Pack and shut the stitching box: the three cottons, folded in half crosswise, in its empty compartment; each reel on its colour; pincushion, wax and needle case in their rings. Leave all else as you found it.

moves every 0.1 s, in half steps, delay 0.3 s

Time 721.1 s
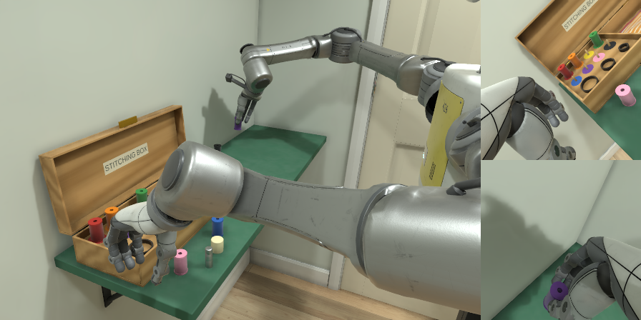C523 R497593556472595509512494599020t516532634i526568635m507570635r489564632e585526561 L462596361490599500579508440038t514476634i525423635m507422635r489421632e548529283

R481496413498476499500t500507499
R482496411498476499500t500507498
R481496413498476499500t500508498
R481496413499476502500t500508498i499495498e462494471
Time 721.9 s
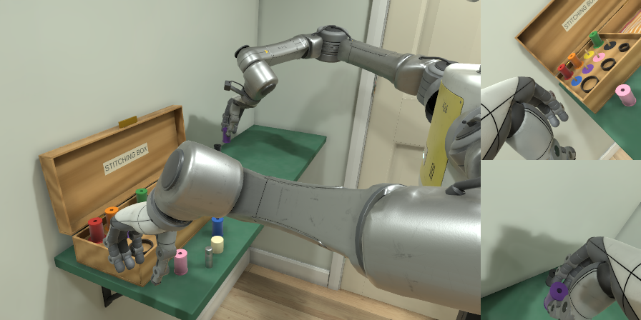C523 R488591518471596499477494597021t515531634i525568635m507570635r489564632e570524551 L462596361490599500579508440038t514476634i525423635m507422635r489421632e548529283

R476498416499474502500t500508498
R473498417498474499500t500508498
R470498417498472499500t500508498
R469498419498472499500t500509498i499494499
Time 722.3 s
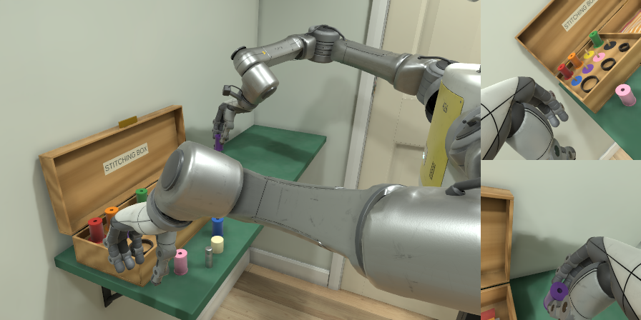C523 R483591499472596494460494591021t515532634i525568635m507570635r489564632e562524543 L462596361490599500579508440038t514476634i525423635m507422635r489421632e548529283

R470498417497472500500t500511497i499493498
R470498417499474502500t500511497m500497499
R472500418499474502500t500511497
R470500417498472499500t500510497
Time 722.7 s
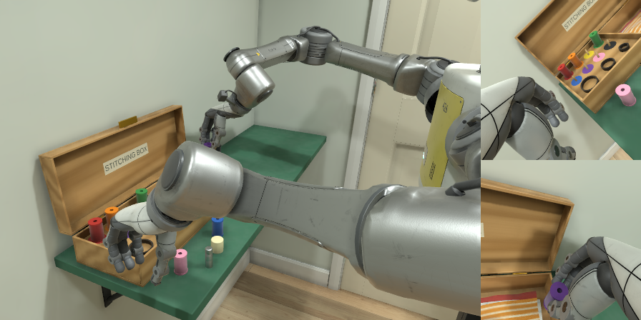C523 R476591481475596487442496581021t515532634i525568636m507570635r489564632e554525534 L462596361490599500579508440038t514476634i525423635m507422635r489421632e547529283

R469498419498472499500t500510497
R469498419499474502500t500510497
R469498419499474502500t500510497
R470498417497472500500t500510497
